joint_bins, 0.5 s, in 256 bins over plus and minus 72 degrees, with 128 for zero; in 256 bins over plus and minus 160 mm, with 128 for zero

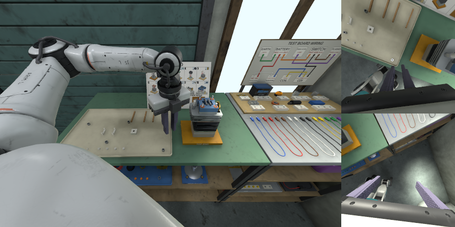R joints -28 129 46 102 -54 93 -142, 405 -302 299, 0 0 -100, 0 -100 0, 128. L joints 106 54 -97 120 -79 91 130, 386 217 154, 0 0 -100, 90 -43 0, 23. Torso joints 389. Base. Head 34 42. Camera 139 47 505, 62 42 -67, 56 -83 0

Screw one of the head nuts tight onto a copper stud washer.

128 128 128 128 128 128 128 255 111 138 119 139 107 115 119 46 128 128 128 128 128 128
